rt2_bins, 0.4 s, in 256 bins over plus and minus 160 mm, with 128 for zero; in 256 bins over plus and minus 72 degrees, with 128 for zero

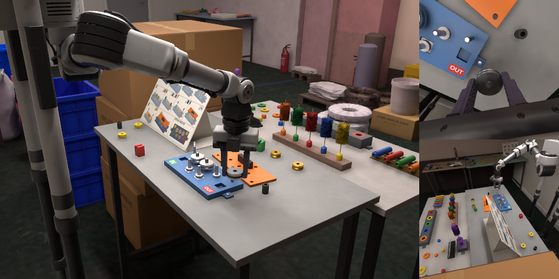R 524 -312 86, 0 0 -100, 70 -71 0, 44. Base. Camera -27 -1035 550, 50 78 -38, 84 -55 0

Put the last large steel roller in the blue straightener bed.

0 139 194 140 128 128 128 177 128 128 128
